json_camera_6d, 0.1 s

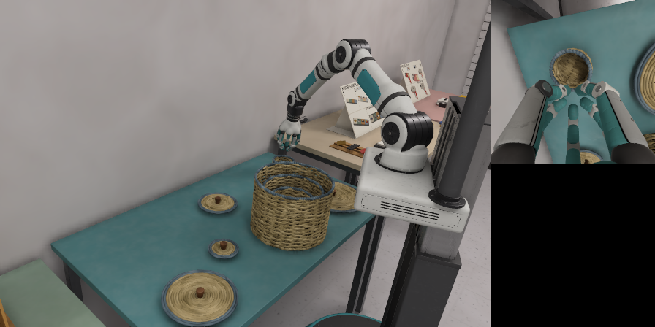R 193 -82 1875, -14 81 58, -23 54 -81, 23, tips 0 -20 146, 19 -6 147, 11 16 147, -11 16 146, -18 -6 146. Base. Camera 1621, 7 -90 -43
{"arm": {"position": [0.193, -0.082, 1.875], "rotation": [0.962, 0.248, -0.113, -0.234, 0.538, -0.810], "gripper": 0.023, "thumb": [0.000, -0.020, 0.146], "index": [0.019, -0.006, 0.147], "middle": [0.011, 0.016, 0.147], "ring": [-0.011, 0.016, 0.146], "little": [-0.018, -0.006, 0.146]}, "base": [0.000, 0.000, 0.000]}

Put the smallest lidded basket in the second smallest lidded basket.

{"arm": {"position": [0.192, -0.069, 1.915], "rotation": [0.959, 0.244, -0.146, -0.255, 0.515, -0.818], "gripper": 0.024, "thumb": [0.000, -0.019, 0.147], "index": [0.019, -0.006, 0.147], "middle": [0.012, 0.016, 0.147], "ring": [-0.012, 0.016, 0.146], "little": [-0.019, -0.007, 0.147]}, "base": [0.000, 0.000, 0.000]}
